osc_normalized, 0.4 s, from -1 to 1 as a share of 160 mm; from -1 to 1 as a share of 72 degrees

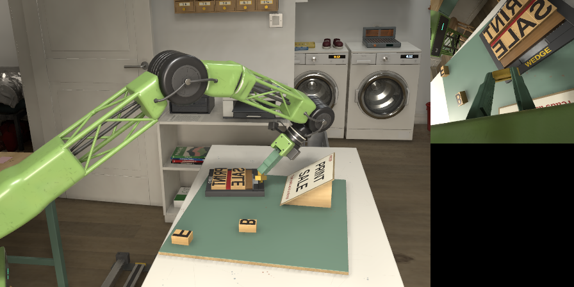R 937 114 78, -62 24 -74, 68 63 -37, 31. Base. Camera 284 -1084 651, 37 87 -33, 92 -40 -3

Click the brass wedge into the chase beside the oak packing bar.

[0.090, 0.350, -0.086, 0.264, -0.078, 0.219, 1.00, 0.000, 0.000, 0.000]
